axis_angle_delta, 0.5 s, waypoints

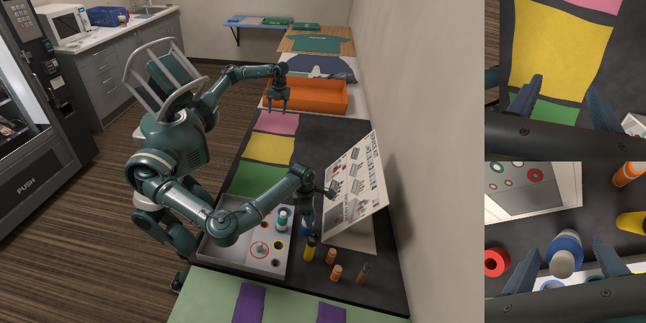R 584 -119 97, 25 2 -97, 1 -100 -2, 68. L 378 421 209, 0 -1 -100, 100 1 0, 60. Base. Camera 505 -765 863, -20 74 -64, 97 24 -2

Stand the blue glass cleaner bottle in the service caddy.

right position: 0.3 0.0 -2.0; rotation: 0.22 -0.95 -0.23 0.2
left position: 0.0 0.0 0.0
base: 0.0 0.0 0.0
